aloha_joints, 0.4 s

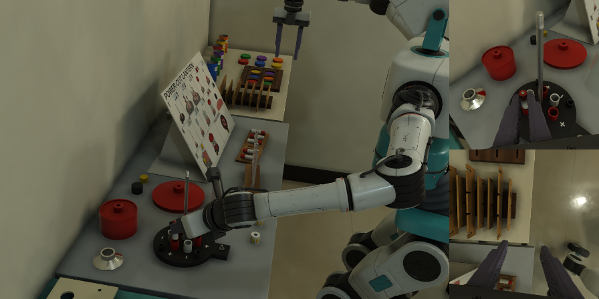R joints 120 29 -125 54 -58 91 92, 590 -303 239, 0 0 -100, -96 -27 0, 58. L joints 96 102 -113 77 -38 47 -74, 435 621 89, 71 -28 -65, -37 -93 0, 13. Torso joints 289. Base. Camera -83 1420 819, 41 -78 -48, -87 -50 7
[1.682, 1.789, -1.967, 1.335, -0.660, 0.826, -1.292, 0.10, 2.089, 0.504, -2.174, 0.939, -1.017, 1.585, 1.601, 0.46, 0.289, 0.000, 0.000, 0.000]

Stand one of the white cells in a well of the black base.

[1.693, 1.762, -2.039, 1.299, -0.563, 0.812, -1.365, 0.00, 2.088, 0.503, -2.174, 0.938, -1.017, 1.585, 1.601, 0.46, 0.289, 0.000, 0.000, 0.000]
